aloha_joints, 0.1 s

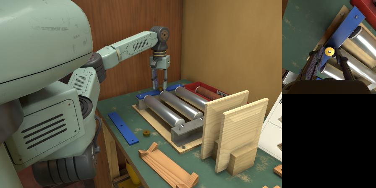R joints -52 101 84 61 83 100 154, 824 228 92, 0 0 -100, 27 -96 0, 36. Torso joints 611. Base. Camera 104 -343 477, 65 64 -42, 68 -73 -6
[-0.912, 1.762, 1.468, 1.073, 1.453, 1.749, 2.683, 0.30, 0.611, 0.000, 0.000, 0.000]

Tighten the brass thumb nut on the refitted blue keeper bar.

[-0.912, 1.761, 1.467, 1.072, 1.450, 1.749, 2.665, 0.36, 0.611, 0.000, 0.000, 0.000]
